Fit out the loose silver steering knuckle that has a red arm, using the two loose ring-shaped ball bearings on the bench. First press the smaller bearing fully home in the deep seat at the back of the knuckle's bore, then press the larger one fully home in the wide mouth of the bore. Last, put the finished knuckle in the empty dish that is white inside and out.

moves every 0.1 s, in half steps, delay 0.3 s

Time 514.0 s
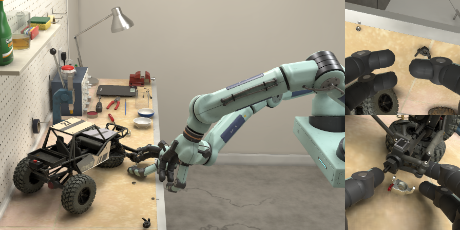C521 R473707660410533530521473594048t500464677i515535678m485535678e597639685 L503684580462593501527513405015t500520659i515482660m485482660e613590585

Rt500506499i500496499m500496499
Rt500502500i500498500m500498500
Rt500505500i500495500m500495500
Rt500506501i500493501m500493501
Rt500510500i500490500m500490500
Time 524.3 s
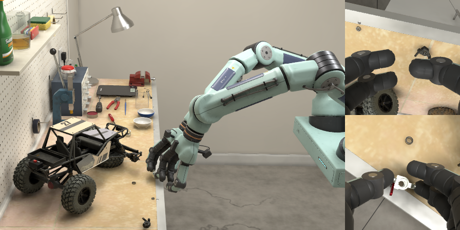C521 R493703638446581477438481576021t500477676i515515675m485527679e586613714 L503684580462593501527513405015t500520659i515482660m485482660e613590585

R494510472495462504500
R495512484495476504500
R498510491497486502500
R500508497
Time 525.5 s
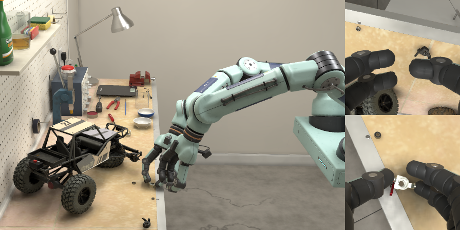C521 R492707628459579454412481544020t500477676i515514675m485527679e580630722 L503684580462593501527513405015t500520659i515482660m485482660e613590585

Rt500499499i500502500m500501499
Ri500502500
Rt500496500i500505500m500504500
Rt500491501i500513502m500507500
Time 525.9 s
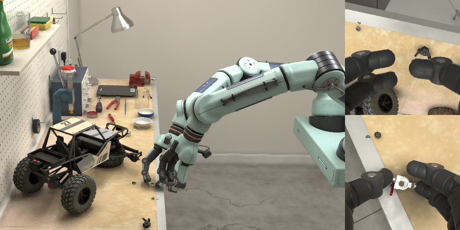C521 R492707628459579454412481544023t500476676i515515675m485529679e580630722 L503684580462593501527513405015t500520659i515482660m485482660e613590585

Ri500514502
Ri500512502m500503500
Rt500497500i500507501m500499499
Rm500498500
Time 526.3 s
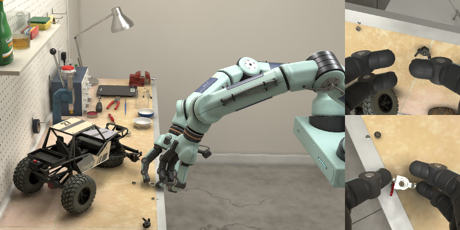C521 R492707628459579454412481544039t500469676i515526677m485534679e580630722 L503684580462593501527513405015t500520659i515482660m485482660e613590585

Rt500497501m500498500
hold
hold
R502496503 L496506508500500497500
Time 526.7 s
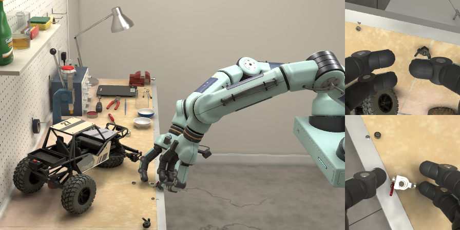C521 R492706628459579454412481544044t500466677i515532678m485533678e580630722 L503684580462593501527513405015t500520659i515482660m485482660e613590585

R505488506t500498500 L490512520501500494500
R507474512t500499500 L481522539500500490500
R512462516t500501500 L472530553499500486500
R516446521e505444526 L468536561498500484500
R516436525 L467540562497500482500
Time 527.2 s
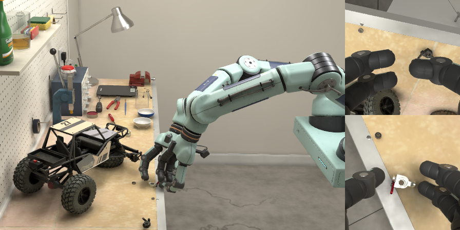C521 R493703629459579454412481544046t500464677i515532678m485533678e580627724 L500687586467595502528512405015t500520659i515482660m485482660e609593588

R519432536 L471540559498500484500
R520438550 L475538554498500484500
R521450569 L479536543499500486500
R522460586 L483534535499500488500
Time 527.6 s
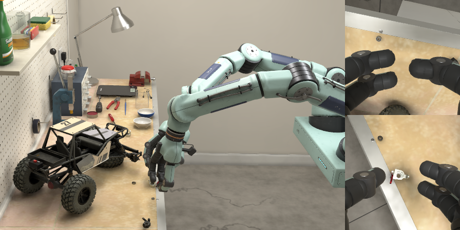C521 R496691635459578454413480544045t500465677i515532678m485533678e582614732 L495695598478598501529507405015t500520659i515482660m485482660e596605599

R522470596 L490526523500500493500
R523476598e523456588 L494516515499500496500
R524482602e526460585 L496506505
R524486602 L500502503
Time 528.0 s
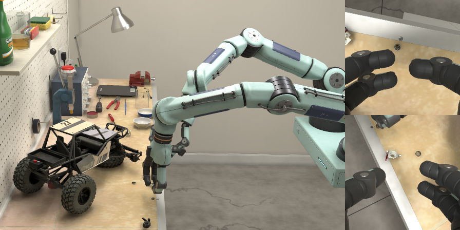C521 R501682652459578454413480544045t500465677i515532678m485533678e585602749 L491702605487599500529504405015t500520659i515482660m485482660e588619609

R522492603
R522496603
R521500599
R521504592
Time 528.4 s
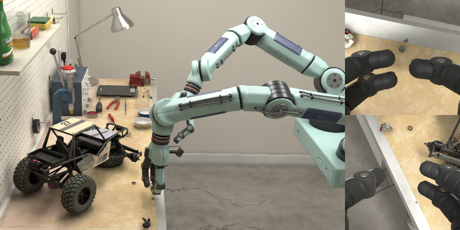C521 R506679674459578454413480544045t500465677i515532678m485533678e592594767 L491703606488599500530503405015t500520659i515482660m485482660e587621611

R517504570
R511504544
R504502519
hold
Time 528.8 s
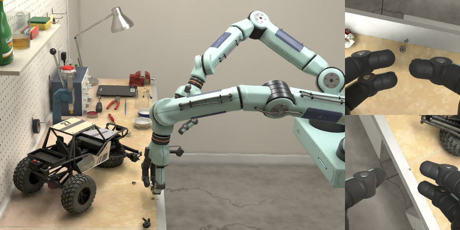C521 R511679693459578454412480544045t500465677i515532678m485533678e599592783 L491703606488599500530503405015t500520659i515482660m485482660e587621611

hold
hold
L500502500
hold
L500504500
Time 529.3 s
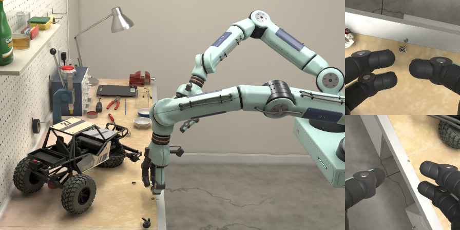C521 R511679695459579453412481544045t500465677i515532678m485533678e599592785 L491703606488599500530504405015t500520659i515482660m485482660e587621611

L500508500
L498510501
L497510500
L497510500
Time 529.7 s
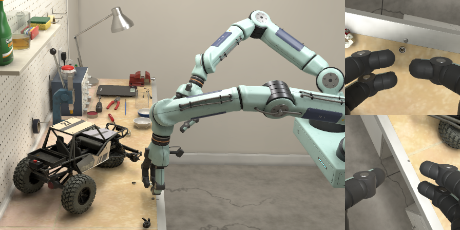C521 R511679695459579454412481544045t500465677i515532678m485533678e599592785 L491704606488599500530504405015t500520659i515482660m485482660e587621611

L500512500
L500512500
L500512500
L498510501
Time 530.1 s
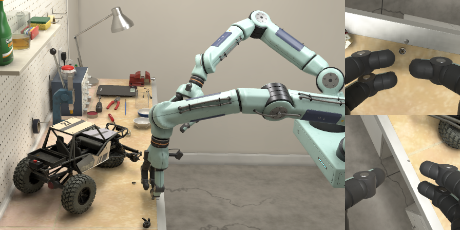C521 R511679695459579454412481544045t500465677i515532678m485533678e599592785 L490707606488599500530504405015t500520659i515482660m485482660e586623611

L498510501
L500510500
L500512500
L500512500
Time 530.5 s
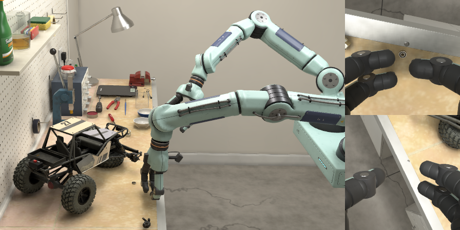C521 R511679695459579454412481544045t500465677i515532678m485533678e599592785 L490709606488599500530504405015t500520659i515482660m485482660e586625611

L500510500
L500508500
L500508500
L500508500
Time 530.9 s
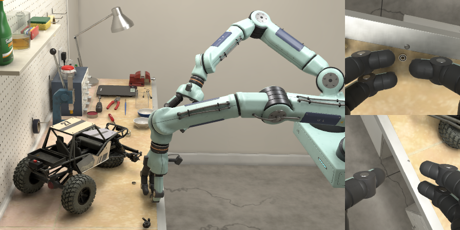C521 R511679695459579454412481544045t500465677i515532678m485533678e599592785 L490711606488599500530504405015t500520659i515482660m485482660e586626611

L500506500
L500504500
L500504500
L500500500
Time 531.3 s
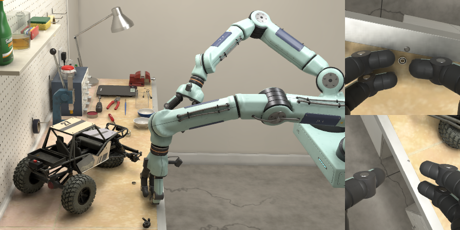C521 R511679695459579454412481544045t500465677i515532678m485533678e599592785 L490713606488599500530504405015t500520659i515482659m485482660e586627611

hold
Li500499501
hold
hold
Li500499501
hold
Li500499502
L500498500
L499496498
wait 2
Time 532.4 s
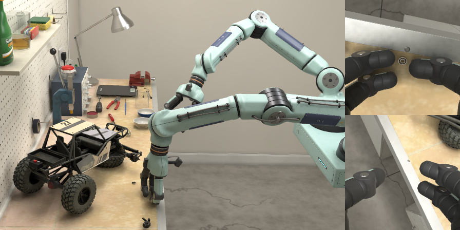C521 R511679695459579454412481544045t500465677i515532678m485533678e599592785 L490712606488599500530504405015t500519658i515482660m485482660e586627611

Li500500499
L501498502503498500500
L501498502504496502500
L500498500500498500500
L500500500499502498500
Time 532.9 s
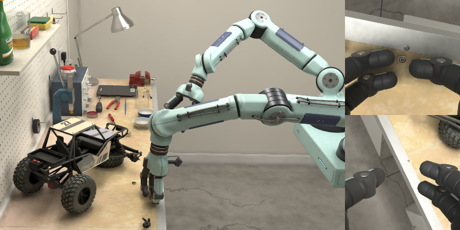C521 R511679695459579454412481544045t500465677i515532678m485533678e599592785 L490712606488599501530504405015t500519658i515482660m485482660e586627611

L500502503499504498500
hold
hold
hold
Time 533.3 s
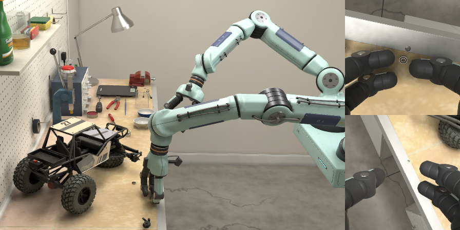C521 R511679695459579454412481544045t500465677i515532678m485533678e599592785 L490712606488599501530504405015t500519658i515482660m485482660e586627611

Lt500498500i500502500m500501500
Lt500495500i500505500m500505500
Li500505500
Lt500496500i500505500m500505500
Lt500497500i500505500m500505500
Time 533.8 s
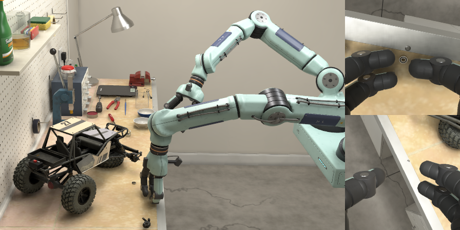C521 R511679695459579454412481544045t500465677i515532678m485533678e599592785 L490712606488599501530504405012t500518658i515483660m485483660e586627612

Lt500497500i500505500m500505500
Lt500499500i500502500m500505500
Lt500500499m500499500
Li500502498m500499500
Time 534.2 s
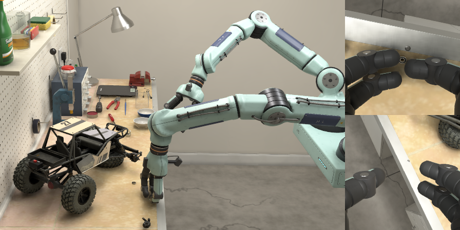C521 R511679695459579454412481544045t500465677i515532678m485533678e599592785 L490712606488599501530504405002t500514659i515488661m485490660e586627611

Lt500498499i500503498m500499500
Lm500501500
hold
hold
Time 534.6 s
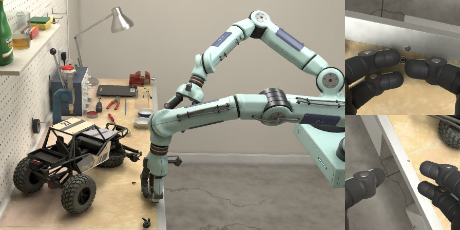C521 R511679695459579454412481544045t500465677i515532678m485533678e599592785 L490712606488599501530504405002t500514659i515489661m485490660e586627611

L500498500
L500494500
L500484500
L500474500
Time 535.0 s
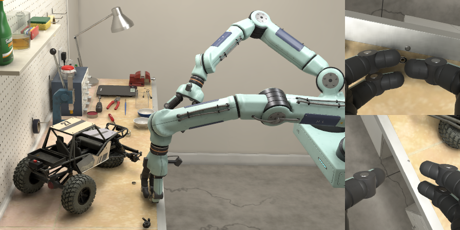C521 R511679695459579454412481544045t500465677i515532678m485533678e599592785 L490712606488599501530504405002t500514659i515489661m485491660e586627612

L500464507
L500458520
L498458544
L498464564499502498500
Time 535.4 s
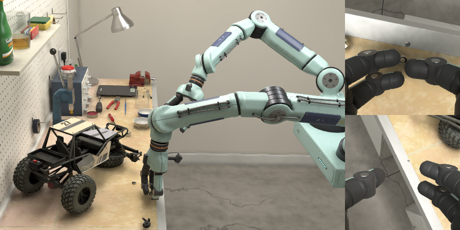C521 R511679695459579454412481544045t500465677i515532678m485533678e599592785 L490707607488599501530504405002t500514659i515489661m485491660e586625612

L496484575499504498500
L496502575500504500500
L496512558
L497510537
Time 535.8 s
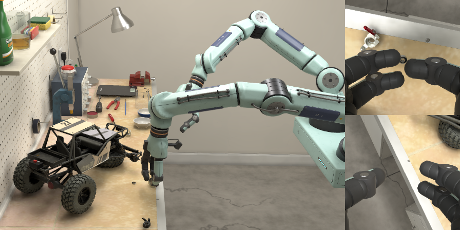C521 R511679695459579454412481544045t500465677i515532678m485533678e599592785 L489700619489599500528504404002t500514659i515489661m485491660e586621618

L499508518
hold
hold
hold
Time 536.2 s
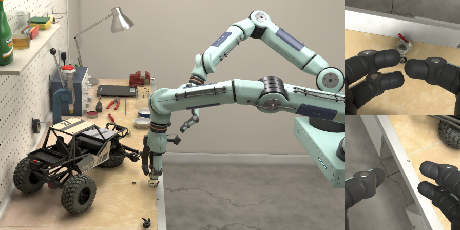C521 R511679695459579454412481544045t500465677i515532678m485533678e599592785 L489702628488599500527504404002t500514659i515489661m485491660e585621623

L502506499
L502512499
L499520498
L499524498
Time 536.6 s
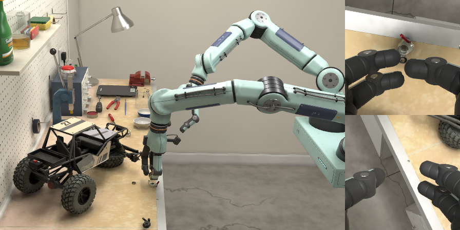C521 R511679695459579454412481544045t500465677i515532678m485533678e599592785 L489703628488599501527504404002t500514659i515489661m485491660e585621623

L499524498
L500518500
L500514500
L500510500
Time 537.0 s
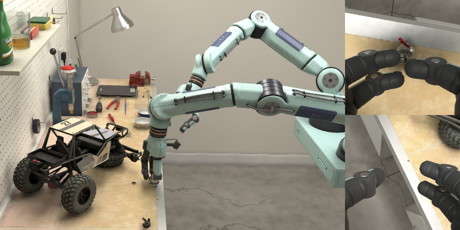C521 R511679695459579454412481544045t500465677i515532678m485533678e599592785 L489708628489599501527504404002t500514659i515489661m485491660e584624623

L500506500
hold
L500502500
L500500500
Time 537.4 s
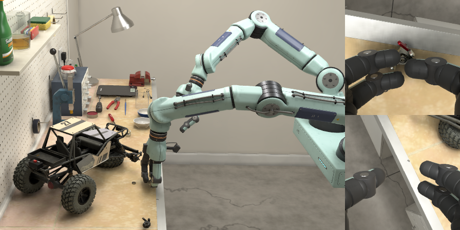C521 R511679695459579454412481544045t500465677i515532678m485533678e599592785 L489710628489599501527504404002t500514659i515489661m485491660e584625622

hold
hold
L501498502498496501500
hold
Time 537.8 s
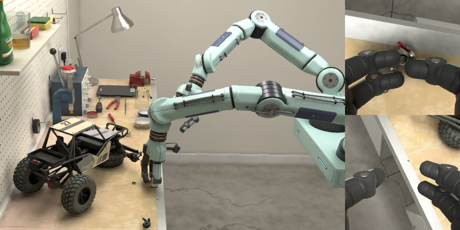C521 R511679695459579454412481544045t500465677i515532678m485533678e599592785 L489710628489599501527504404002t500514659i515489661m485491660e584625622

hold
L500502500502502499500
hold
hold
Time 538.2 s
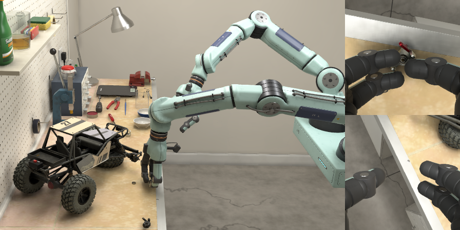C521 R511679695459579454412481544045t500465677i515532678m485533678e599592785 L489710628488599500529503404002t500514659i515489661m485491660e584624622

hold
L500498500501500502500
L500498500502498503500
L500498500501500502500
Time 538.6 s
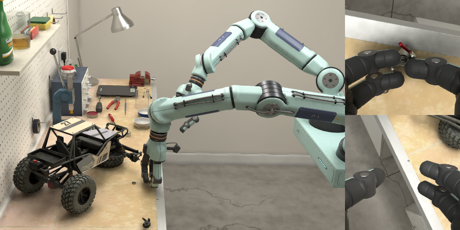C521 R511679695459579454412481544045t500465677i515532678m485533678e599592785 L489710628489599501528504404002t500514659i515489661m485491660e584625623

L500500500499502498500
hold
hold
L500500500
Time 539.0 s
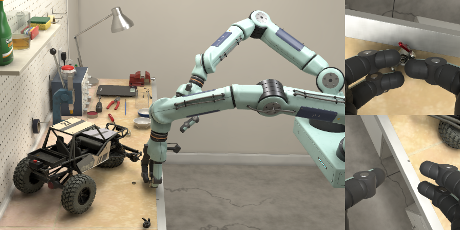C521 R511679695459579454412481544045t500465677i515532678m485533678e599592785 L489710628488599501528504404002t500514659i515489661m485491660e584624622

hold
Li500502500
Lt500499500i500501500
Lt500501500i500499500
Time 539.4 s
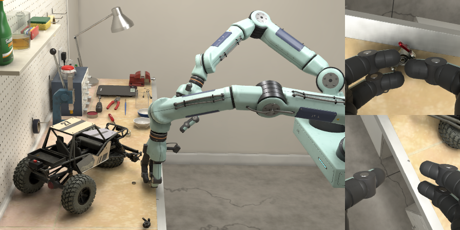C521 R511679695459579454412481544045t500465677i515532678m485533678e599592785 L489710628488599501528504404002t500514659i515489661m485491660e584625622

Lm500499500
Lt500502500i500498500m500498500
Lt500502500i500498500
Lt500503500i500496500m500497500
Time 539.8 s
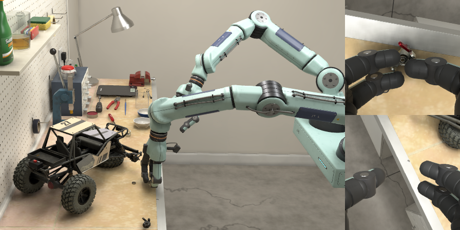C521 R511679695459579454412481544045t500465677i515532678m485533678e599592785 L489710628488599501528504404002t500515659i515488661m485491660e584625622

Lm500497500
Li500498500
hold
Lt500501500
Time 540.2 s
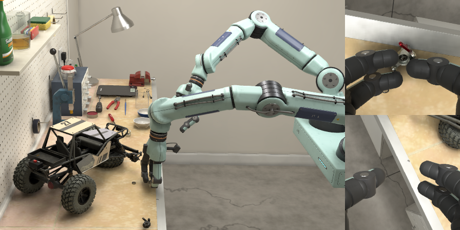C521 R511679695459579454412481544045t500465677i515532678m485533678e599592785 L489710628488599501528504404008t500517659i515485661m485488660e584625622

hold
hold
L500498500
L500494500
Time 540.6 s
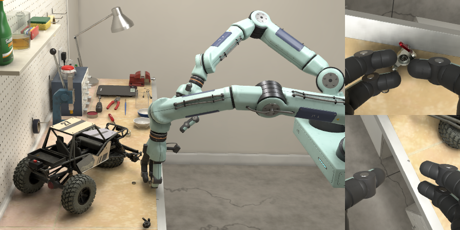C521 R511679695459579454412481544045t500465677i515532678m485533678e599592785 L489710628488599501528504404010t500518659i515484661m485487660e584625622

L500488500t500499500m500498500
L500482500500498500500t500500499i500499500m500497500
L503478500500492500500t500504500i500495500m500493500
L504478499500484497500t500507500i500492500m500491500
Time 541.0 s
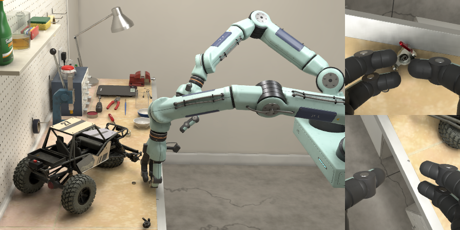C521 R511679695459579454412481544045t500465677i515532678m485533678e599592785 L489709628488599501528504404010t500518659i515484661m485487660e584624622

L507480500502474496500t500510500i500490499m500489500
L510488503505464496500t500511500i500489499m500488500
L511490502505458496500t500512502i500488500m500488501
L513490500504456495500t500511505i500488505m500488505
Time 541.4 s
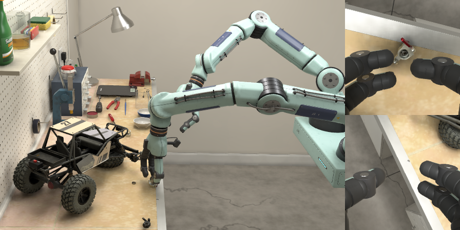C521 R511679695459579454412481544045t500465677i515532678m485533678e599592785 L490704628490599500539504408024t500524659i515478660m485478660e585622623

L513490500504456495500t500511509i500488510m500488510
L511490502504456495500t500511513i500490513m500490513
L513490500502456493500t500511513i500491512m500491512
L513492500502458493500t500509509i500494508m500494508
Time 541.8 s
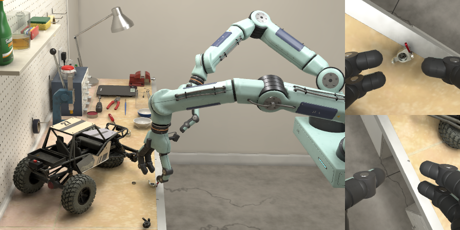C521 R511679695459579454412481544045t500465677i515532678m485533678e599592785 L492702628492600500566505425053t500538664i515463665m485463665e585620624

L513494500504456495500i500494505m500495505
L513496500502456496500m500497502
L516496501501456494500i500498501
L516498501501456494500t500500499
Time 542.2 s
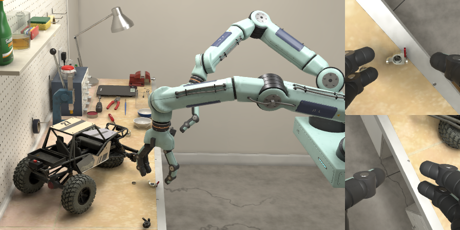C521 R511679695459579454412481544045t500465677i515532678m485533678e599592785 L495701629497600501587503451076t500551677i515452677m485452677e585619625

L514498502501456494500
L514498502501456494500
L516498501501458494500
L516498501498458494500
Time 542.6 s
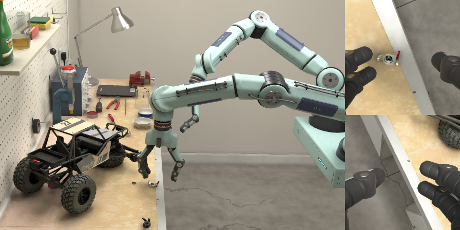C521 R511679695459579454412481544045t500465677i515532678m485533678e599592785 L498700629500600501598500482078t500551677i515450678m485451678e586617625

L514496499498456494500
L513496500499456496500
L513498500499458496500
L513498500498462494500
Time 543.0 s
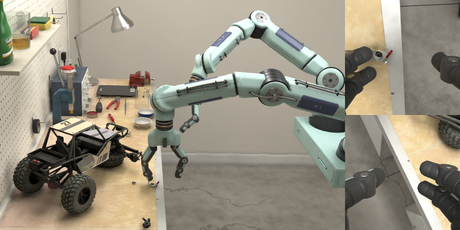C521 R511679695459579454412481544045t500465677i515532678m485533678e599592785 L501700629504600501599496515078t500551676i515450678m485451678e586615626

L511498502499470496500
L507498502499480498500
hold
L503500500499498498500
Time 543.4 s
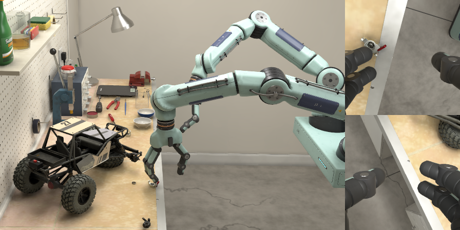C521 R511679695459579454412481544045t500465677i515532678m485533678e599592785 L504699629507600502590493542078t500551676i515450678m485451678e587614626

hold
hold
L498504501502504499500
L497508502502506499500
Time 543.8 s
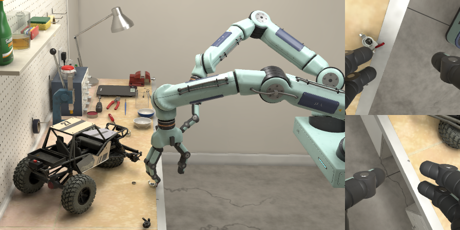C521 R511679695459579454412481544045t500465677i515532678m485533678e599592785 L504699629507600501589493546078t500551676i515450678m485451678e587613627

L497514502502508499500
L497514502500508497500
L498514501500506497500
L498514501500504500500
